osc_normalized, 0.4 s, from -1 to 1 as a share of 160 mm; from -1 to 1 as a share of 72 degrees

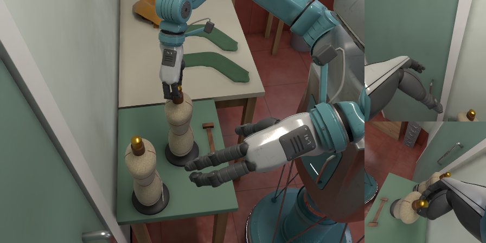R 499 -167 317, -10 -21 -97, 41 88 -23, 19, tips 15 29 124, 24 63 126, 7 64 125. L 463 202 559, 59 -46 -67, -74 -64 -21, 96, tips 15 12 123, 21 -106 124, 4 -106 125. Base. Camera 535 466 967, -4 -62 -78, -99 12 -4

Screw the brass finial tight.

[0.003, 0.003, 0.001, 0.003, -0.001, -0.300, 0.91, 0.000, -0.031, 0.008, 0.004, 0.020, 0.003, -0.003, 0.018, 0.006, 0.000, 0.000, 0.000, 0.000, 0.000, 0.000, -1.00, 0.000, 0.000, 0.000, 0.000, 0.000, 0.000, 0.000, 0.000, 0.000, 0.000, 0.000, 0.000]
